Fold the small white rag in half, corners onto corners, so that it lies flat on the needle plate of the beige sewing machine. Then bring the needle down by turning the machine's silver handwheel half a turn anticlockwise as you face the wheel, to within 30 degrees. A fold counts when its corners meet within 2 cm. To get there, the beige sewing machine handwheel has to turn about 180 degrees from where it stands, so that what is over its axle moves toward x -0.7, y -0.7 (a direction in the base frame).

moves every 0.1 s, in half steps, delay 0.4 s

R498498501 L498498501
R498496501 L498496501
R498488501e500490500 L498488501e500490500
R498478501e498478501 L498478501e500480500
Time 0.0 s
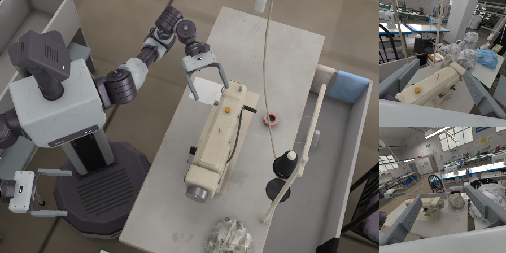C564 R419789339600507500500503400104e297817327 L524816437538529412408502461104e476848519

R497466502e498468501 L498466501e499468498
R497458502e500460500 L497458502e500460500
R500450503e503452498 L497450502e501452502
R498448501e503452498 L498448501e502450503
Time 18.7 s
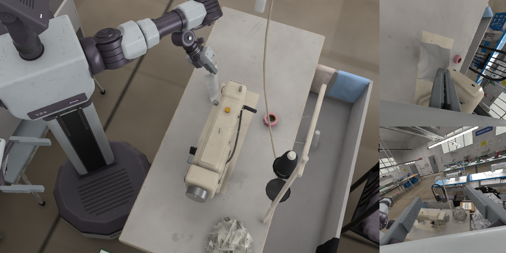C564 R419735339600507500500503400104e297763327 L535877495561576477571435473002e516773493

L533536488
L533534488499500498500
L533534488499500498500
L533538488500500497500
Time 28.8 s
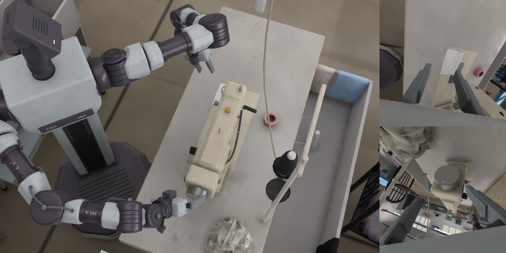C564 R505852357554569548416544531104e405800332 L524890507540591485585458468051e524791483

R498506501 Le502518493
L497500500
hold
hold
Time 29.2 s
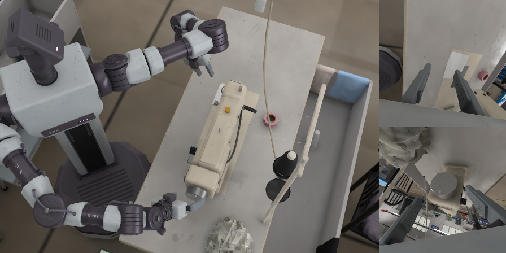C564 R504859357554569548416544531104e405807331 L524897507540591486585458468051e524797482

hold
R508520511
R519540523500500500496
R528548531
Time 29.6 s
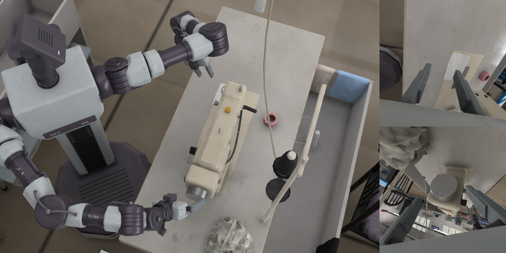C564 R505859357554569548416544531104e405808331 L524897507540591486585458468051e524798482

R529540529500500500489
R522530523
R512520516
R503510508
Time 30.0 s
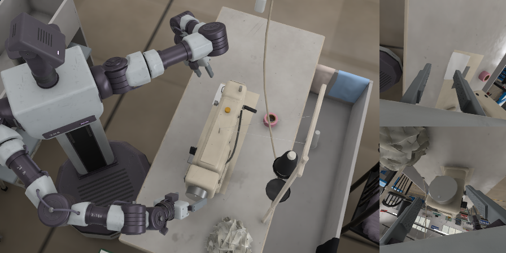C564 R508865360554569548416544531101e409810336 L524898507540591486585458468051e524798482

hold
L497498500
R497498502500500500478
hold
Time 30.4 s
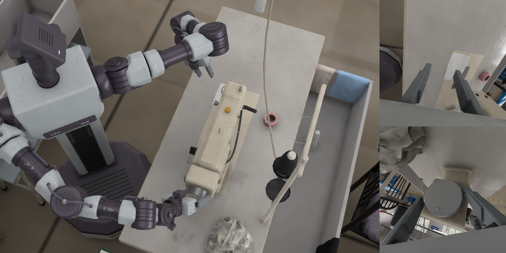C564 R512871364553569548415543531092e413812340 L524898507540591485585458468051e524798482

hold
hold
hold
hold
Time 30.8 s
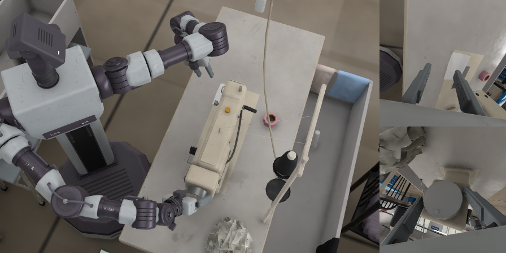C564 R512871364553569548415543531091e414812341 L524898507540591486585458468051e524798482

hold
hold
R497496500499500496500
R498496501495500486500
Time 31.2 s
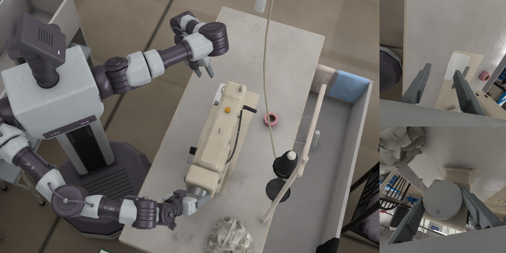C564 R512871364553569548415543531080e414812341 L524898507540591486585458468051e524798482

R500496500491500474500
R500496500488500467500
R502494499487500462500
R502494499487500462500
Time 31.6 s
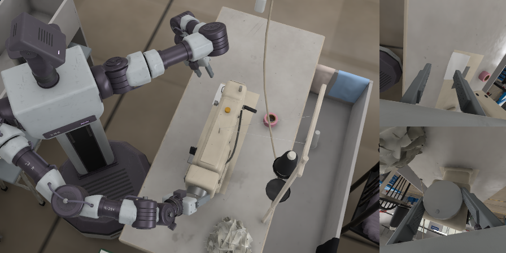C564 R513871364555569548416545531079e411814339 L524898507540591485585458468051e524798482

R502494499486500461500
R502492499486498461500
R502492499486498461500
R502492499486498461500
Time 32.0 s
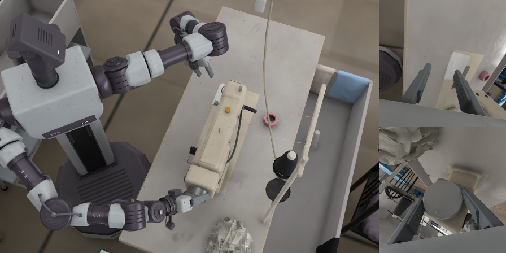C564 R513871364570558542429566526079e400826333 L524898507540591486585458468051e524798482

R502492499486500461500
R502490499485500459500
R502490499485500459500
R502490499486500461500
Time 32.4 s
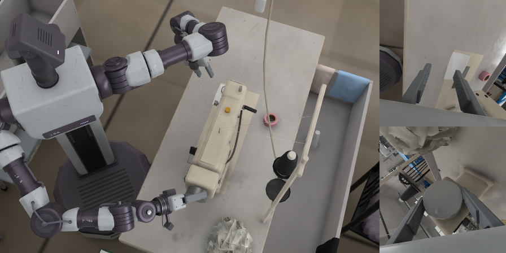C564 R513870364583541537450585518079e390838332 L524898507540591485585458468051e524798482

R502490499486500461500
R500488500486500461500
R500488500486500461500
R500488500486500461500
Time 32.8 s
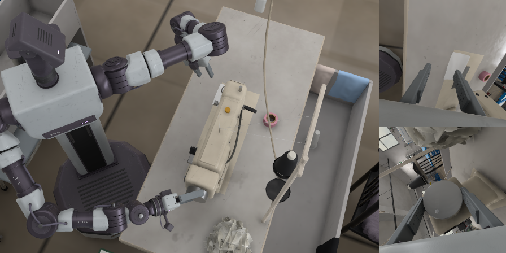C564 R514869363592520534476597508079e384848336 L524898507540591485585458468051e524798482

R500488500485502459500
R500486500486502458500
R500486500488502459500
R500486500488502464500
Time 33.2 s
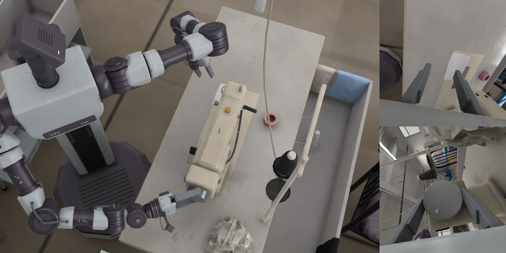C564 R514869363594498534503600498079e384854342 L524898507540591485585458468051e524798482

R500486500491502467500
R500488500495500479500
hold
hold
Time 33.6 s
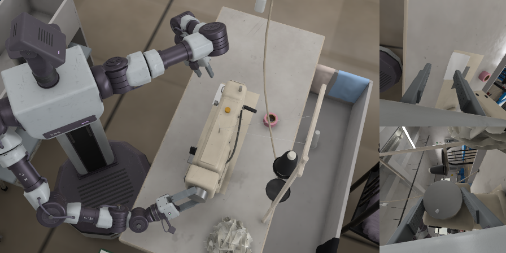C564 R514868364590476535530595488079e389859350 L524898507540591485585458468051e524798482

hold
R500490500502500499521
hold
hold
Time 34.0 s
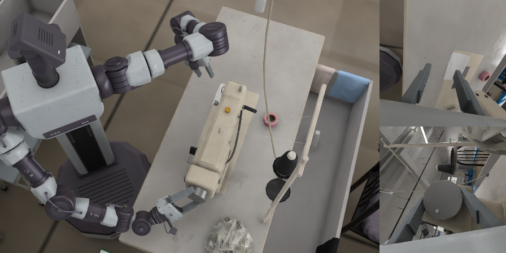C564 R514868364587468536540590484079e392859353 L524898507540591485585458468051e524798482

R498498504502500499500
hold
R497498502
R496498501501500502500
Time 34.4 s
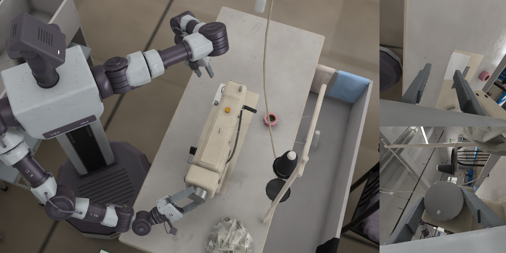C564 R514866363587467536541590484090e392859353 L524898507540591486585458468051e524798482

R496500498504500512500
R496502498509500523500
R495504496512500533500
R496504498514500537500
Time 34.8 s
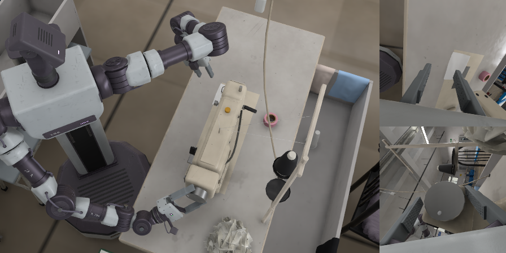C564 R514867363587467536541590485100e392859353 L524898507540591485585458468051e524798482

R497502500513500538500
R498502501514500539500
R497502500514500539500
R496502498514500537500
